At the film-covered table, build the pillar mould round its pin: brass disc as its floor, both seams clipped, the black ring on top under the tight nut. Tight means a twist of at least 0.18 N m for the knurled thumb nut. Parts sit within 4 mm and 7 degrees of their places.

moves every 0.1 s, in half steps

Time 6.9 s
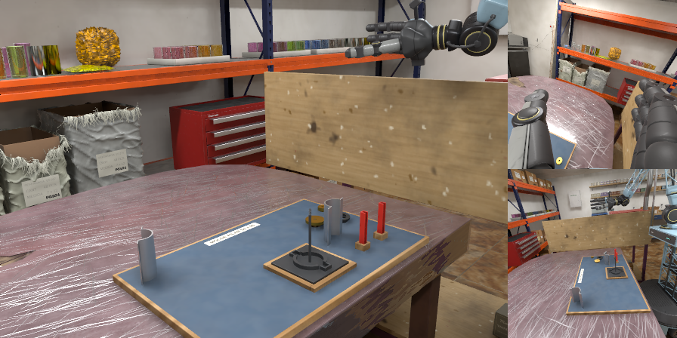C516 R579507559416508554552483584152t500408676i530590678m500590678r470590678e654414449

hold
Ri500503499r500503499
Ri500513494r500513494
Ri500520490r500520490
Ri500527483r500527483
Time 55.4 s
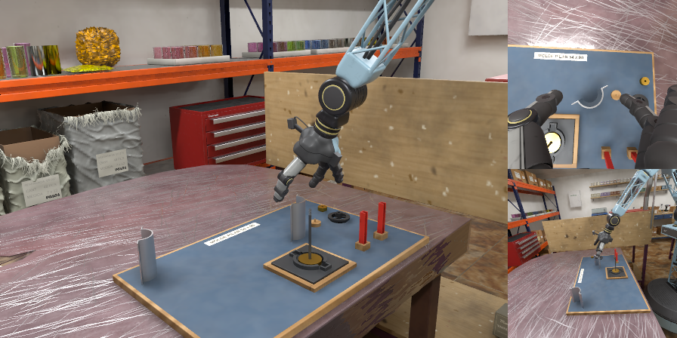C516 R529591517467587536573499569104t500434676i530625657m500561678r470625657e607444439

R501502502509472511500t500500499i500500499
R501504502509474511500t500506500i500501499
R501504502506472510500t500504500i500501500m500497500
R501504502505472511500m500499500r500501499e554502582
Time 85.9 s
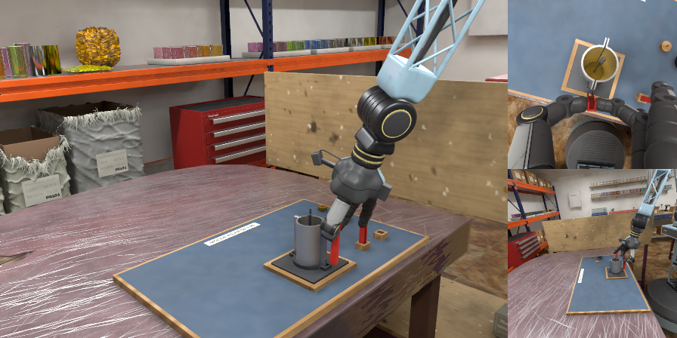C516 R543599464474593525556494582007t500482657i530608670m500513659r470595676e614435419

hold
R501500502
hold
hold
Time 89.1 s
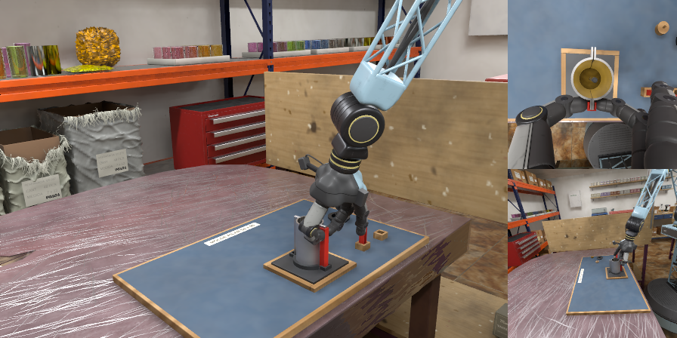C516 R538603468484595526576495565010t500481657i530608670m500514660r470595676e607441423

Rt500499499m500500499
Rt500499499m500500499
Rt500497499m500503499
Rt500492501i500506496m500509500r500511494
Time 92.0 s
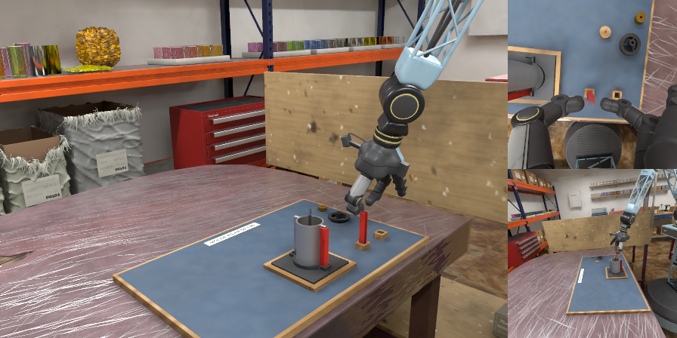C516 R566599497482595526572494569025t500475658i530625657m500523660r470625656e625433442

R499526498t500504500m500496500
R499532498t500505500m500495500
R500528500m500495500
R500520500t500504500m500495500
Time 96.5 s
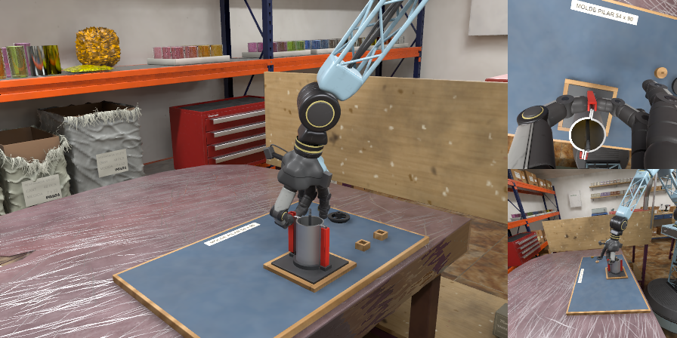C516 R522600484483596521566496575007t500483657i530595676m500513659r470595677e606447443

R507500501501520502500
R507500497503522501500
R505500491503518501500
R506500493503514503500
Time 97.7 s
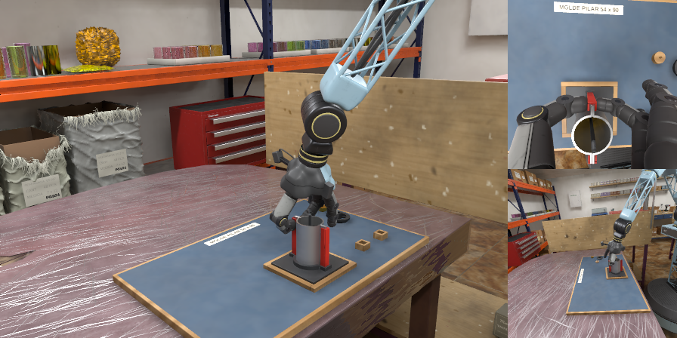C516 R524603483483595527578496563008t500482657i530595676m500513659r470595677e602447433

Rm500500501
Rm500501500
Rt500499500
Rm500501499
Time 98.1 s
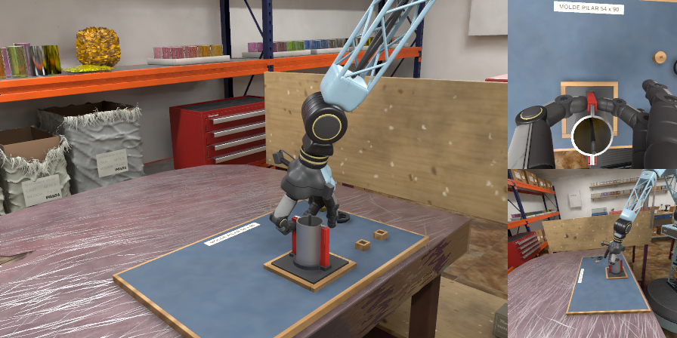C516 R524603483483595527578496563011t500481657i530595676m500515660r470595677e601448432

Rt500494500i500504498m500505499r500504498
Rt500490501i500516491m500511500r500516491
Rt500489501i500522487m500512500r500519489
Rt500500501i500518488m500501501r500519488
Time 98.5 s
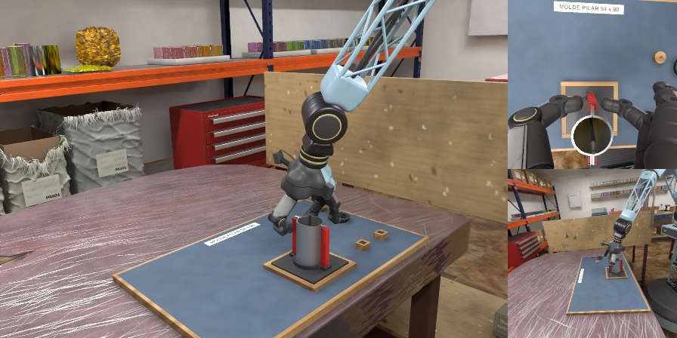C516 R524603483483595527577496563031t500472658i530613666m500526660r470611668e601448432

R501490502i500514490m500497500r500514490
R501476502t500502500i500509493m500499500r500510492
R505462507i500506495r500507494e528478514
R510454513497498499500e537474526
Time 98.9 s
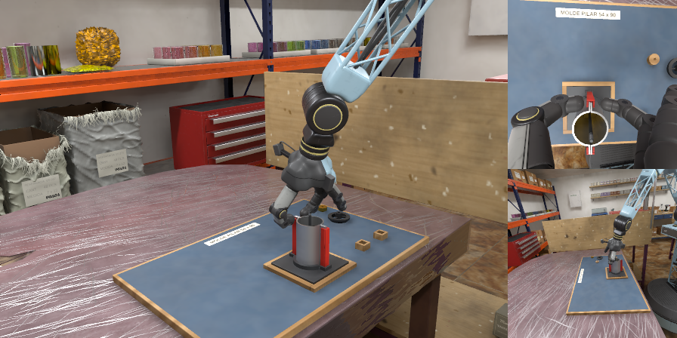C516 R525598484483595527577496563026t500474658i530623658m500524660r470623658e604445433

R521460535494494496500t500499500e542478543
R534474555493492494500i500503497e543488562
R547494580491490493500e540498574
R557508593488486492500e530508576
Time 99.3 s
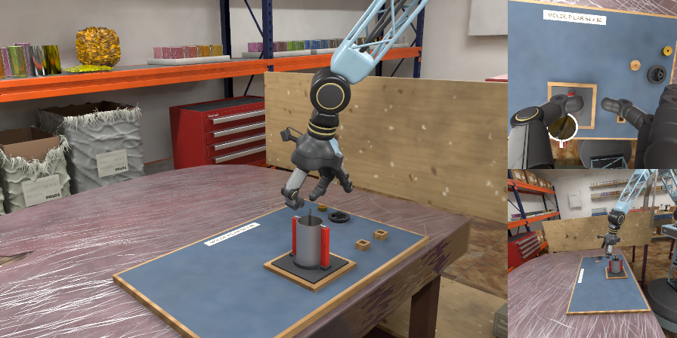C516 R533593497486597521573496568028t500474658i530622659m500524660r470624657e613442445

R560522596485484491500e519516572
R560530596485484491500e508526566
R558534597485482489500e508534575
R558538597486482488500e515542587
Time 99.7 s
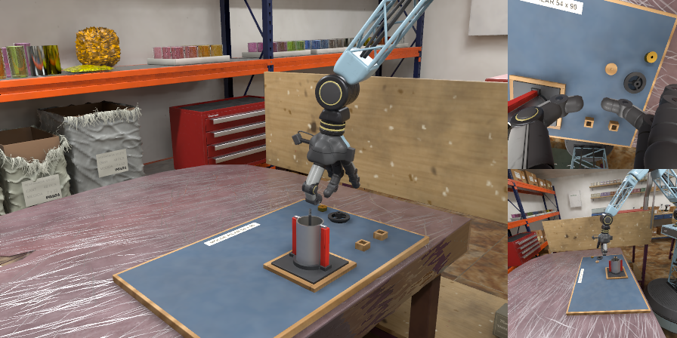C516 R546600518491599509563499578028t500474658i530622659m500524660r470624657e616447460

R557542593488484488500
R556542587489484489500
R547540576492488490500
R540536564493492494500
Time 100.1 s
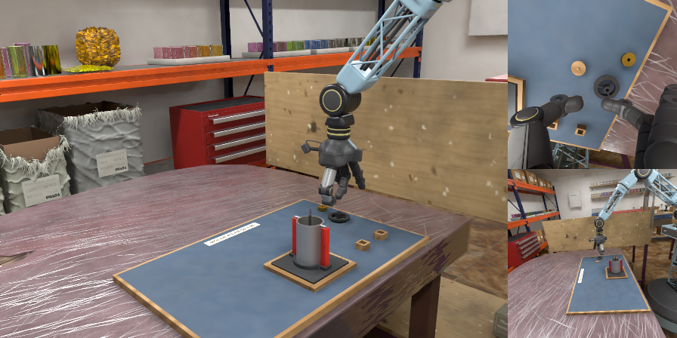C516 R557609535498600500555501584028t500474658i530622659m500524660r470624657e619457478

R527528543497494497500
R518520527499496498500
R509512516
R505510507499500498500
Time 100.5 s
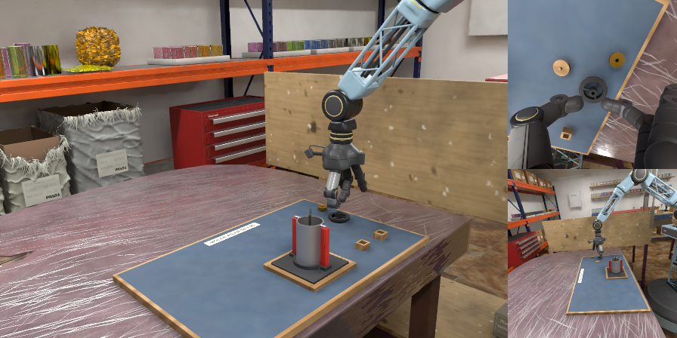C516 R561613541499600499553501585028t500474658i530622659m500524660r470624657e620462484

hold
R501500502
hold
R500500500
hold
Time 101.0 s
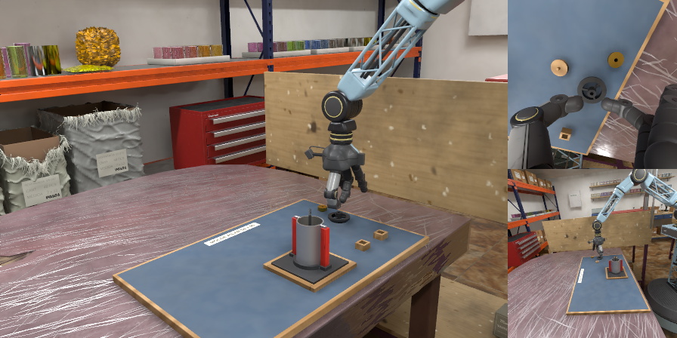C516 R561614541500600499553501585028t500474658i530622659m500524660r470624657e620463484

hold
R500508500
R499520498t500502500i500502498m500498500
R497530499502500499500t500505500m500495500
R498532501
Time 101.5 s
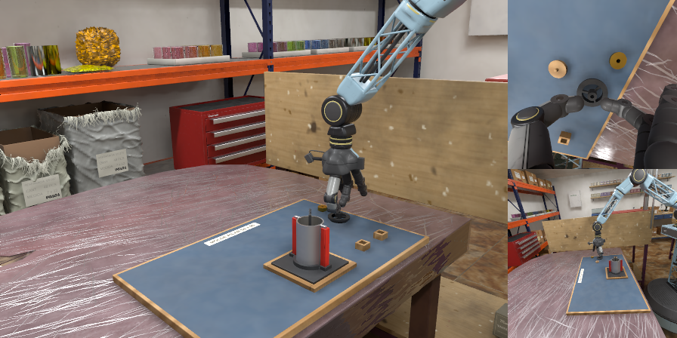C516 R561617541500600499553501585024t500475658i530622660m500523660r470624657e618465485

R500528500t500504500i500503497m500495500
R502518499t500503500m500495500
R500508500t500503500m500495500
R500502500t500503500m500495500
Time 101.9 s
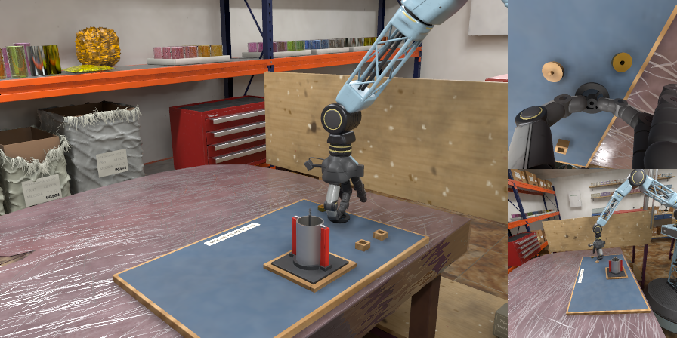C516 R561621541500600499553501585015t500479658i530621660m500517660r470624657e617468486

Rt500501499i500503497m500496498
Rt500506496i500500499m500489493r500494505
R500498500t500511493i500497503m500481488r500493506
R499486498500498500500t500512493i500494505m500480488r500492506
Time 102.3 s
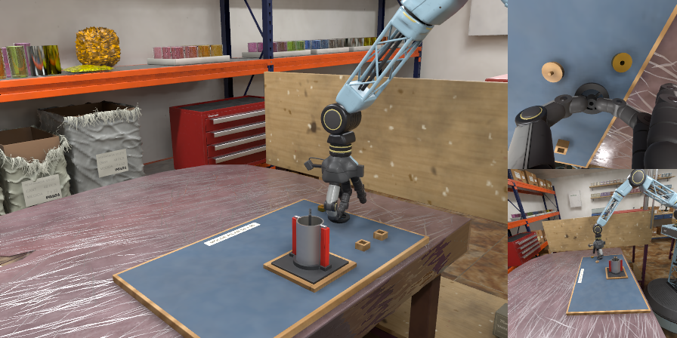C516 R561621541500600499553501585011t500480657i530617663m500515659r470620661e617468486

R498472494t500513493i500494504m500480488r500492506
R490456476500494500500i500493505r500492506e513470484
R481444454500488500500i500495504r500492505
R471438432500482500500i500493504r500492505
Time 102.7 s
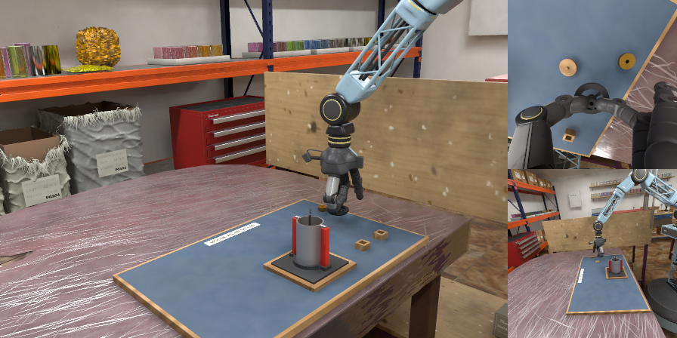C516 R559613536500600499549501587010t500481657i530611668m500515659r470610668e619461482

R462434416500478500500i500496502r500492505
R457436408499472498500i500499500r500492505
R458438405499470498500i500505497m500479488r500492504
R457442403499468498500
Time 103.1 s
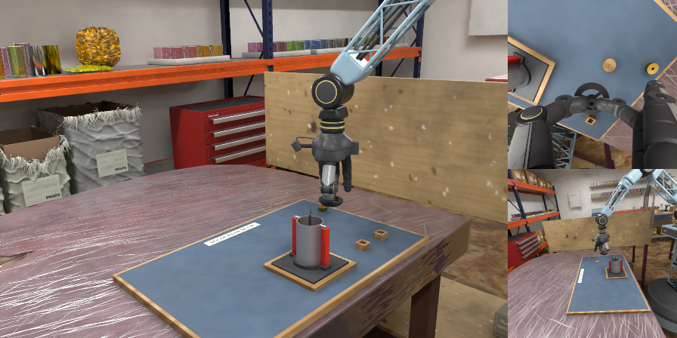C516 R550599517500600500531500595010t500481657i530602674m500515659r470601674e619451469

R455446399498468501500r500495502
R454448400498468501500e504470459
R455452399499470498500e503474460
R456458401499474498500
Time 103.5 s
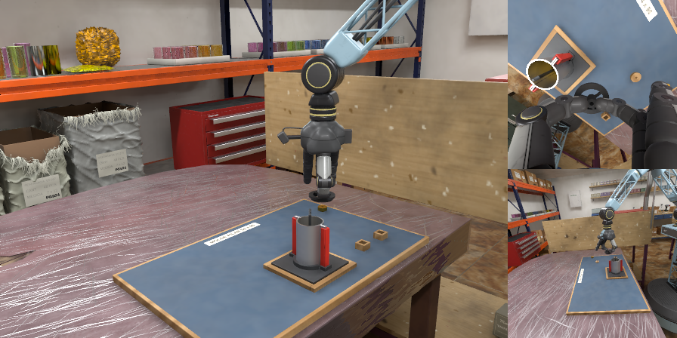C516 R540588495500600500507500600010t500481657i530608671m500515659r470596675e620443459

R459466407498478501500
R465478422498482501500
R473490440500488500500
R481502460499494498500
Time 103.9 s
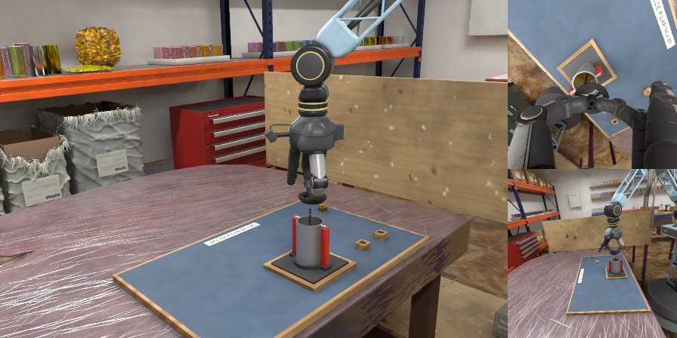C516 R532583478500600500494500600010t500481657i530608671m500515659r470596676e618441451

R491508478497496499500
R497510493498498501500
R499508498
hold
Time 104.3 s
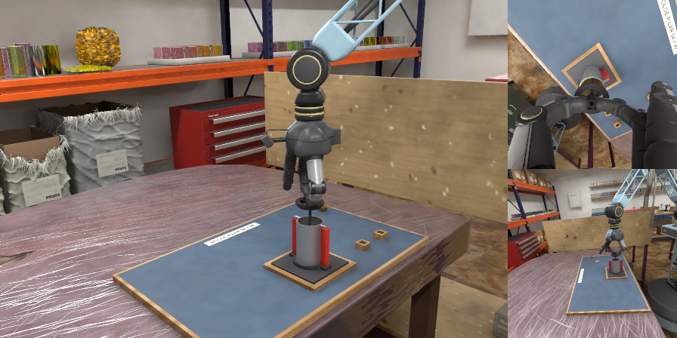C516 R531585475501600500492500600010t500481657i530608671m500515659r470596676e617442451

hold
hold
R500500500502500499500
R501500502504500498500
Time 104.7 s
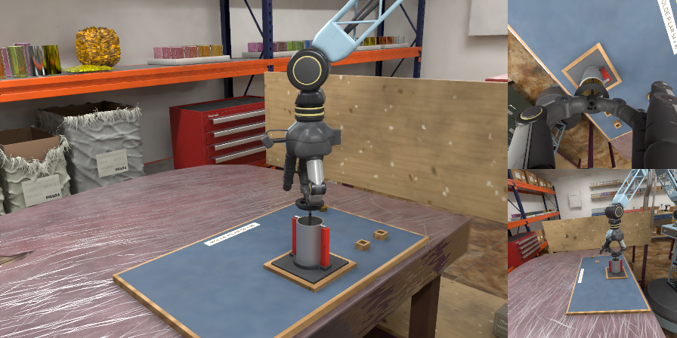C516 R531585475501600500492500600010t500481657i530608671m500515659r470596676e616442451

R502504504506500498500
R503508501
R503510501
R501510502
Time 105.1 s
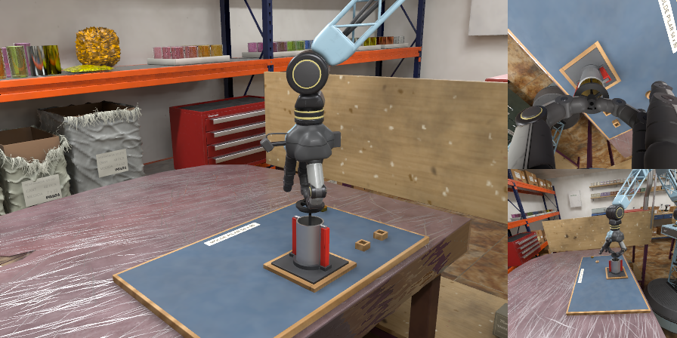C516 R531586475502600502492498600010t500481657i530608671m500515659r470596676e615442450

R500510500
R500510500
R500510500
R500510500
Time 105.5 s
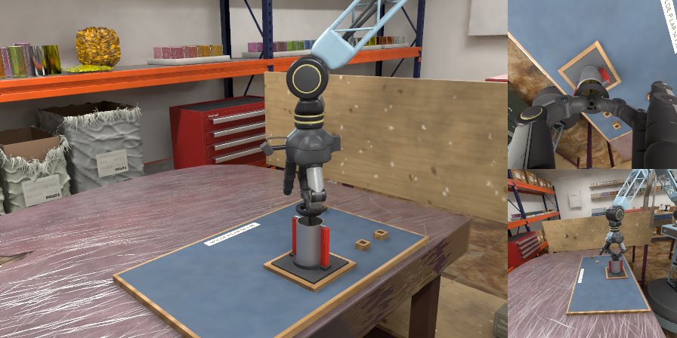C516 R531588476502600502492498600010t500481657i530608671m500515659r470596676e614443450

R500512500
R502512499
R502510499
R500510500
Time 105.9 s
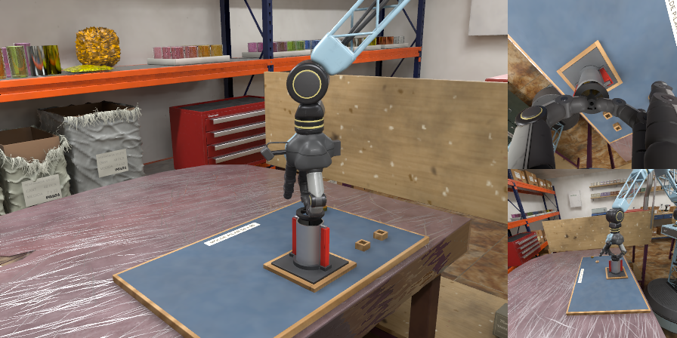C516 R531591476502600502492498600010t500481657i530608671m500515659r470596676e613444450

R500510500
R500510500
R502508499
hold
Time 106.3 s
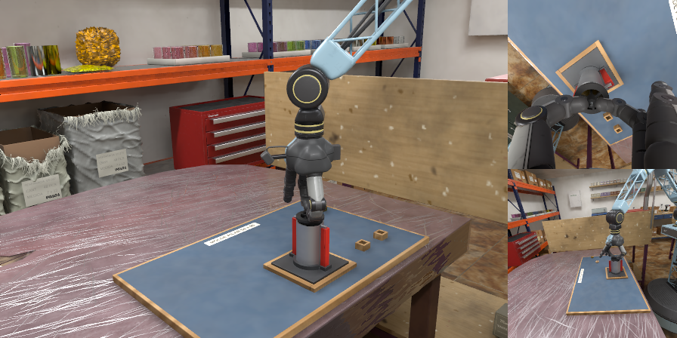C516 R531593476502600502492498600010t500481657i530608671m500515659r470596676e612445451

R501502502
R498502501
hold
R499504498
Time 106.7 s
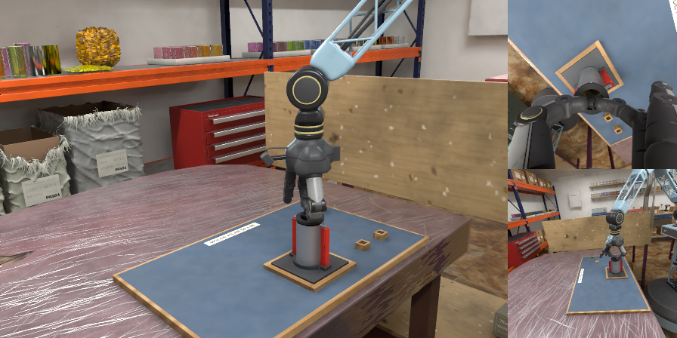C516 R531593476502600502492498600010t500481657i530608671m500515659r470596676e612446451

R501504497
R502506499
R501506502t500506497m500489494
R501504502t500499500m500499500
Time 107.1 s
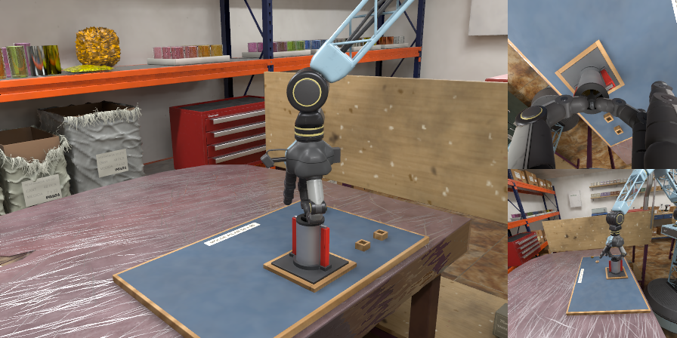C516 R531594475502600502492498600010t500481657i530608671m500515659r470596676e611446451

Rm500501500
hold
Rt500499500
Rm500500499
Rt500495500i500501499m500505499r500502499
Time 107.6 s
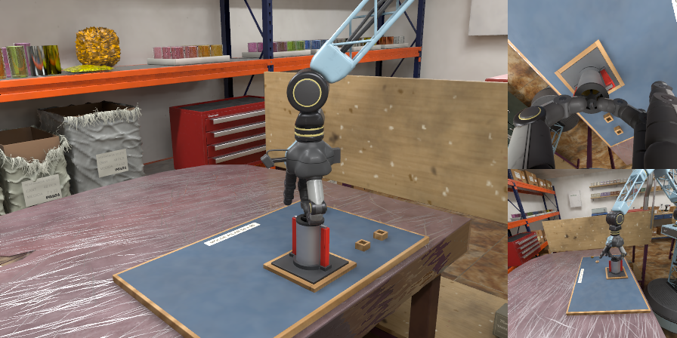C516 R531595476502600502492498600015t500479657i530608671m500517659r470596676e611446451

Rt500490502i500508494m500510500r500514492
Rt500487501i500511492m500514501r500520488
Rt500488501i500510492m500509501r500520488
Rt500490501i500506495r500515490
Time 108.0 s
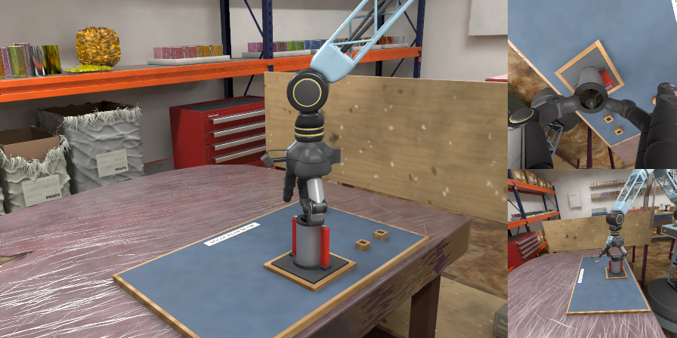C516 R531595476502600502492498600039t500467657i530615665m500529660r470618663e611446451

Rt500489502i500510492m500499500r500510492
R500492500t500498501m500495500
R500480500500498500500t500499502m500499500
R503466507500492500500t500504499i500500499m500496498r500501499
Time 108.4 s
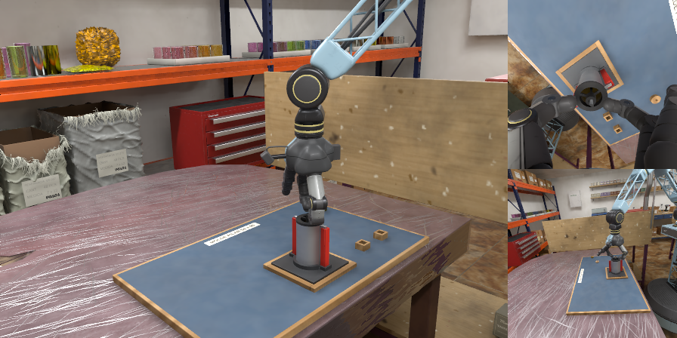C516 R531592476502600502491498600041t500463658i530624658m500527660r470623659e612445451

R505458517499488498500t500507498i500494505m500492497r500497502
R509462537499482498500t500501500i500501499m500502501r500502498
R513476557499474498500t500503501m500505502e527498539
R518492579498464501500t500502501r500503497
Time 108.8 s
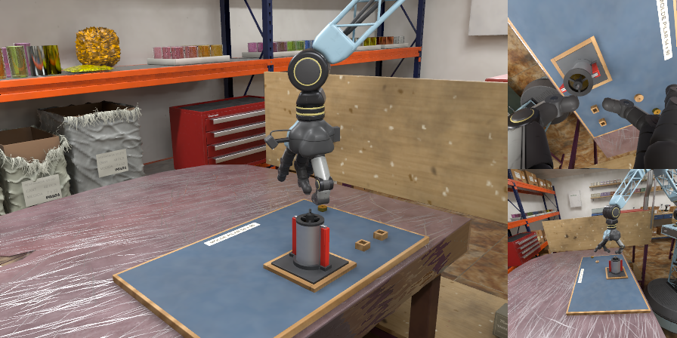C516 R533585485502600502474498597037t500467658i530623658m500527660r470620661e617443455

R524506594497454499500r500505496
R526520602497444499500
R525528605497438499500r500503497
R527536606497434499500r500504496
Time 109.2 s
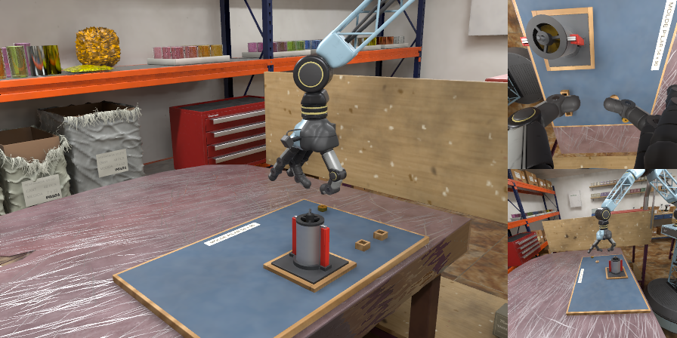C516 R539590507502600501436501577037t500468658i530624657m500529660r470620661e622449470

R527538606498430501500r500505496
R526542604498430501500r500505496
R526544602500430500500e530558583
R525548600500432500500
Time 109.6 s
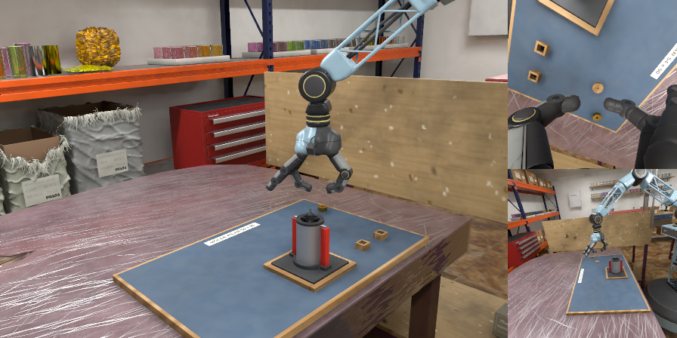C516 R545599529502600501406502534037t500468658i530624657m500529660r470624658e628460488

R525550600498436501500r500501499
R523550597499442503500
R522548588501450502500
R518542573501462502500
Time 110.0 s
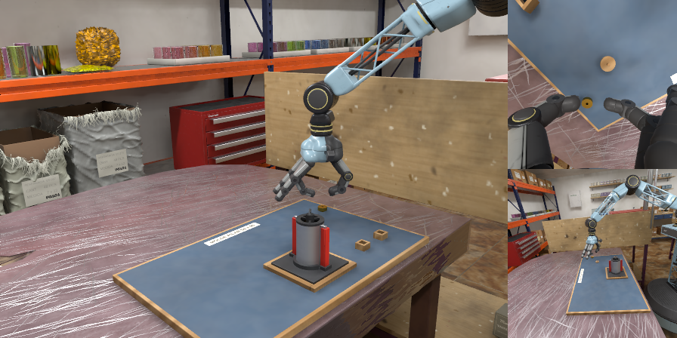C516 R550609549501600500400501493037t500468658i530624657m500529660r470623658e634475503

R514536559500472500500
R512530543502482499500
R507522527503488501500
R504512514
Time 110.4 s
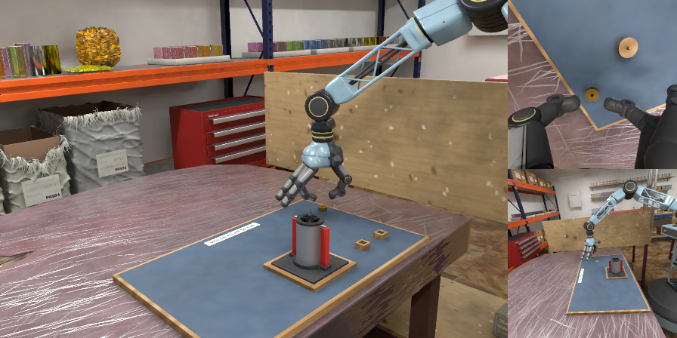C516 R552615557501600500402501481037t500468658i530624657m500529660r470623658e635483509

R503508507500498500500
R502504504500498500500
hold
hold
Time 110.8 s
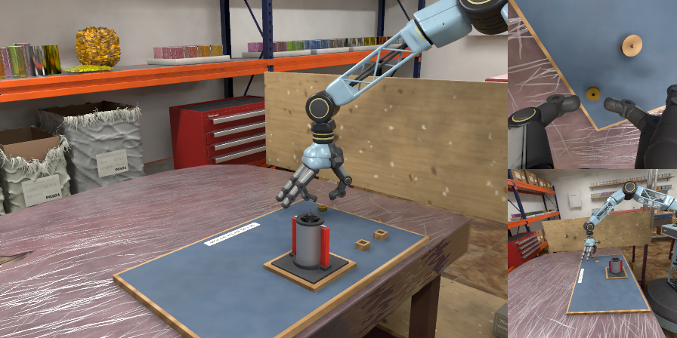C516 R552616558501600500402501479037t500468658i530624657m500529660r470623658e636484509

R500500500
hold
R498508501
R497516499t500501500m500499500
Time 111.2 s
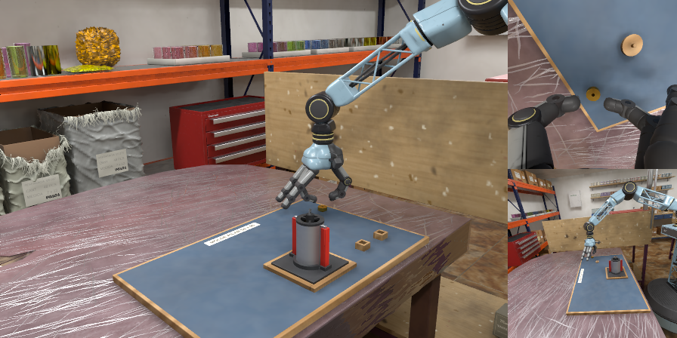C516 R552617558501600500402501479037t500468658i530624657m500529660r470623658e635485509

R497528499t500505500m500496500
R498534501m500495500
R500530500t500505500m500495500
R500522500m500495500
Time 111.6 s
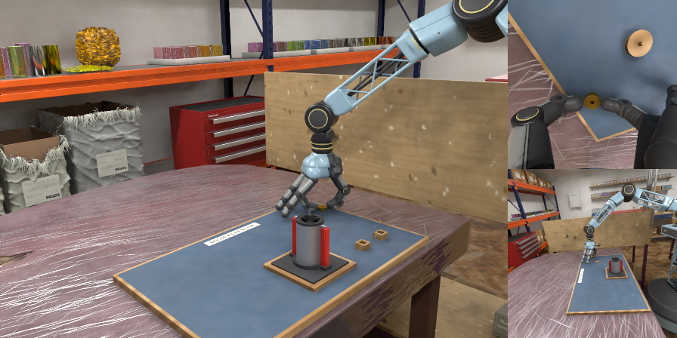C516 R552624558501600500402501479027t500473658i530624657m500524660r470623658e633489510

R499510498t500503500m500495500
Rt500498500m500499500
R502502499t500500498i500498501m500497498r500500499
Rt500503498i500494505m500494497r500496503
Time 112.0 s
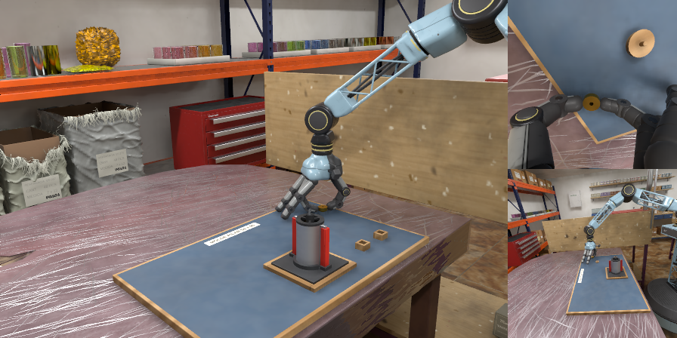C516 R552624558501600500402501479025t500473658i530623658m500521659r470622660e633489511

Rt500505498i500492506m500493497r500493506
R500490500t500504498i500492506r500491507e507498501
R502480499500498500500t500506498i500492506m500492497r500491507
R500462496500488500500i500492505r500492506
